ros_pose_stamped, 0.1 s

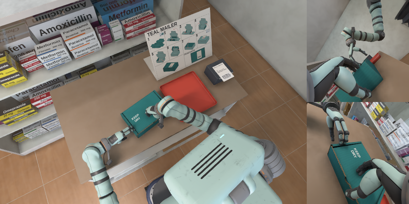R 474 -32 809, -17 -10 -98, 84 50 -20, 51, tips 13 7 104, 17 72 105, 4 70 105. L 466 121 776, 13 -67 -73, -14 72 -69, 61, tips 12 -2 105, 18 -76 105, 4 -76 105. Base. Camera 177 127 1719, 38 -19 -91, -46 -89 0
right_pose: {position: {x: 0.4742, y: -0.0322, z: 0.8087}, orientation: {x: -0.493, y: -0.864, z: 0.087, w: 0.051}}
right_gripper: {position: 0.0514}
right_thumb: {thumb_x: 0.0132, thumb_y: 0.0069, thumb_z: 0.1044}
right_index: {index_x: 0.0172, index_y: 0.0720, index_z: 0.1049}
right_middle: {middle_x: 0.0042, middle_y: 0.0696, middle_z: 0.1053}
left_pose: {position: {x: 0.4664, y: 0.1212, z: 0.7759}, orientation: {x: -0.088, y: 0.925, z: -0.367, w: 0.038}}
left_gripper: {position: 0.0615}
left_thumb: {thumb_x: 0.0125, thumb_y: -0.0023, thumb_z: 0.1048}
left_index: {index_x: 0.0179, index_y: -0.0764, index_z: 0.1052}
left_middle: {middle_x: 0.0037, middle_y: -0.0764, middle_z: 0.1049}
base: {forward: 0.0000, left: 0.0000, turn_left: 0.000}

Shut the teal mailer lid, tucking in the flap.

right_pose: {position: {x: 0.4747, y: -0.0328, z: 0.8041}, orientation: {x: -0.494, y: -0.863, z: 0.091, w: 0.052}}
right_gripper: {position: 0.0513}
right_thumb: {thumb_x: 0.0131, thumb_y: 0.0070, thumb_z: 0.1044}
right_index: {index_x: 0.0182, index_y: 0.0703, index_z: 0.1060}
right_middle: {middle_x: 0.0034, middle_y: 0.0695, middle_z: 0.1053}
left_pose: {position: {x: 0.4663, y: 0.1213, z: 0.7689}, orientation: {x: -0.088, y: 0.930, z: -0.356, w: 0.035}}
left_gripper: {position: 0.0466}
left_thumb: {thumb_x: 0.0126, thumb_y: -0.0023, thumb_z: 0.1048}
left_index: {index_x: 0.0174, index_y: -0.0654, index_z: 0.1053}
left_middle: {middle_x: 0.0045, middle_y: -0.0665, middle_z: 0.1044}
base: {forward: 0.0001, left: -0.0001, turn_left: 0.000}
